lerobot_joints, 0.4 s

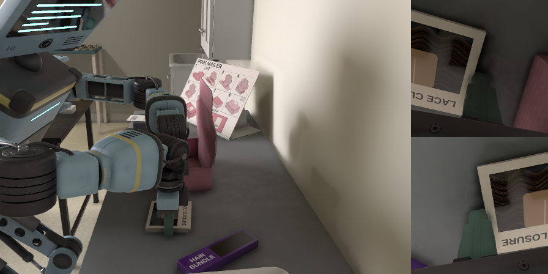R joints 127 40 -99 96 92 -81 50, 549 -201 13, -1 2 -100, -11 99 2, 0. L joints 122 2 -92 75 87 -86 79, 538 -55 15, 1 -2 -100, -11 99 -2, 0. Torso joints 283. Base. Camera 670 -950 538, -5 94 -35, 100 6 2
{"right_j1.pos": 126.9, "right_j2.pos": 39.8, "right_j3.pos": -99.3, "right_j4.pos": 96.4, "right_j5.pos": 92.1, "right_j6.pos": -81.4, "right_j7.pos": 50.1, "right_grip.pos": 0, "left_j1.pos": 121.7, "left_j2.pos": 1.9, "left_j3.pos": -92.1, "left_j4.pos": 74.8, "left_j5.pos": 87.4, "left_j6.pos": -86.0, "left_j7.pos": 79.3, "left_grip.pos": 0, "t1.pos": 283.1, "forward.pos": 0.0, "left.pos": 0.0, "turn_left.pos": 0.0}

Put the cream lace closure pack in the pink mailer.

{"right_j1.pos": 129.4, "right_j2.pos": 40.1, "right_j3.pos": -97.1, "right_j4.pos": 97.1, "right_j5.pos": 94.7, "right_j6.pos": -84.5, "right_j7.pos": 50.2, "right_grip.pos": 0, "left_j1.pos": 124.1, "left_j2.pos": 1.9, "left_j3.pos": -89.7, "left_j4.pos": 75.4, "left_j5.pos": 89.1, "left_j6.pos": -88.5, "left_j7.pos": 79.8, "left_grip.pos": 0, "t1.pos": 283.1, "forward.pos": 0.1, "left.pos": 0.1, "turn_left.pos": 0.0}
